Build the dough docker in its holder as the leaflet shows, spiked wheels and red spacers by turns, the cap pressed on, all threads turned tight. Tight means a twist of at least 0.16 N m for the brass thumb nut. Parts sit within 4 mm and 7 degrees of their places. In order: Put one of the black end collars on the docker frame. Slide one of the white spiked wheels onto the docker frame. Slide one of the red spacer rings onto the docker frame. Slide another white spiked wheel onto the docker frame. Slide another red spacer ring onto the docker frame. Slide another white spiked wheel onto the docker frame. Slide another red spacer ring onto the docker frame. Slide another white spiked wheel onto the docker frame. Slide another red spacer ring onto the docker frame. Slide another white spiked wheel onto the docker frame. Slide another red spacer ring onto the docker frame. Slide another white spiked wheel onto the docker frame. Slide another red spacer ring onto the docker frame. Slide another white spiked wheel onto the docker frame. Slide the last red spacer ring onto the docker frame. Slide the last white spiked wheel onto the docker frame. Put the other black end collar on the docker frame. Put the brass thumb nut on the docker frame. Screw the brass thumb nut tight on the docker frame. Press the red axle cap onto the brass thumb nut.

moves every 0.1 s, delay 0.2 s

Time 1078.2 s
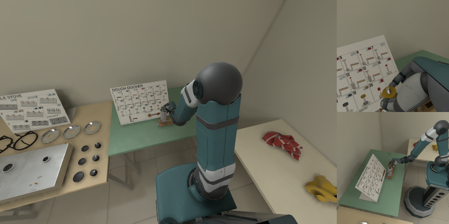C550 R489645385430561539548500588014t514526624i515565625m506545563e525536303 E490550

R498497502492491484500t501504499i501496499
R497496503489484474500t499499500i500501500
R496496504489477467500t499497500i500503500
R494496504491469463500t500496500i500504500
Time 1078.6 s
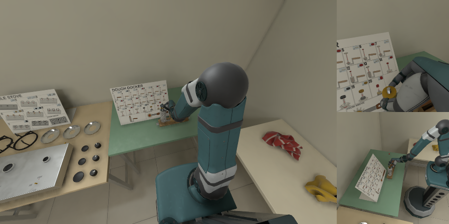C550 R489645386441577525538499593015t515525624i515566625m506545562e526534298 E490550

R494496503495463463500t500497500
R494497501500459465500
R494499499504457468500i500502500m500499505
R494500498509456470500m500498507
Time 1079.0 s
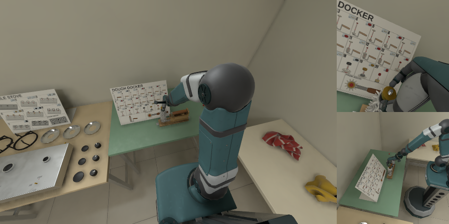C550 R488645386483599499488499599021t515522624i515570625m506545562e526534297 E490550

R494501497514456471500m500499508
R495501495520457474500m500500506
R496502493525459475500m500500502
R498503492530464477500m500500502
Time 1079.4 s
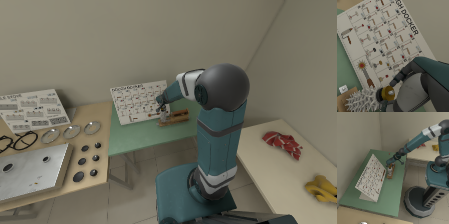C550 R488645386517597515438499578021t515521624i515571625m506543570e524534297 E490550

R499504493532470480500t501505500i500496500m500500503
R500504494528478485500
R500503496520487491500i500496500
R500501499505497498500t500499500i500496500
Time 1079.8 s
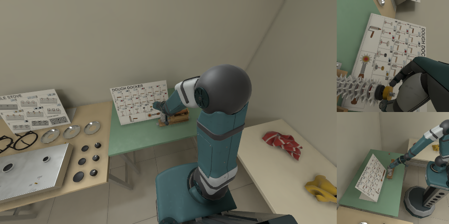C550 R487645385526570566407500537017t515524624i515569625m506543574e523534296 E490550

R500499502489507505500t500498500i500496500
R500497505476517512500i500496500
R500496507469525517500i500496500
R501496507469533521500t500504499i500497499m500500499
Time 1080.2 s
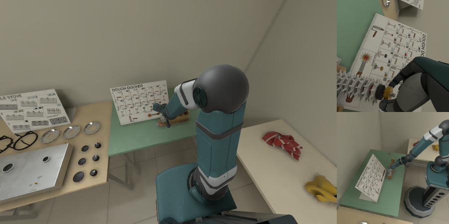C550 R487645385526573563408499539017t515523624i515566625m506543574e523534296 E490550

R502496507472538524500t501511498i501492498m500500497
R504497506477541526500t502516497i502487496
R505498504482544527500t502516496i502486495m500500497
R506499502487544529500t502516496i502485495m500500497
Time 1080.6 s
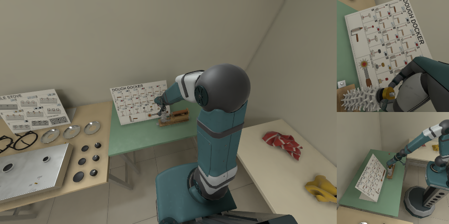C550 R487645385514599511443499582014t515525624i516564625m506543572e524534297 E490550

R507500501492544531500m500500497
R507501500498542533500m500500497
R508502498502540535500t503514497i502487496m500500497
R507503496507535537500t503515497i502486496m500500497
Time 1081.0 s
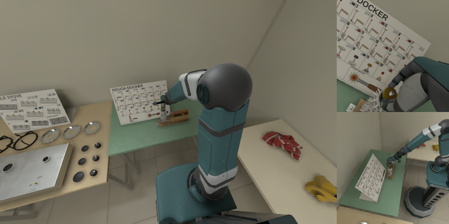C550 R488645386472596502502499600013t514525624i516563625m506543569e526534297 E490550

R506504495510529536500t503510498i501490497m500500497
R505504496511520530500t502508499i500491498m500500497
R504503497510513522500t502510498i501489497m500501498
R503501499506506512500t502512497i501488496m500501498
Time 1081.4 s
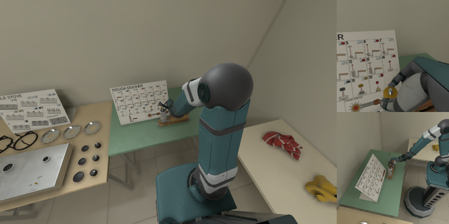C550 R489645385436570531543500590013t515526624i516564625m506544565e526535300 E490550

Rt502514497i502487496m500501499
R500500500t502515496i502486495
R500500500500500500500i502486496
R500500500499500499500t502512497i502490497
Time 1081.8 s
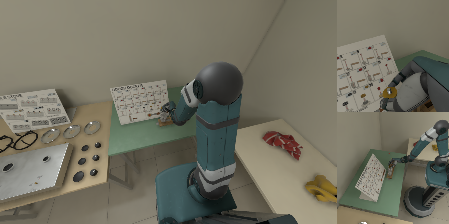C550 R489645385431561538548500588013t515525624i515563625m506545563e525536303 E490550

R500499501496497493500t501504499i501497499
R499498502493492484500t500499500i500501500
R497496503490484474500t499497500i499503500
R495495504488476466500t499495500i499505500
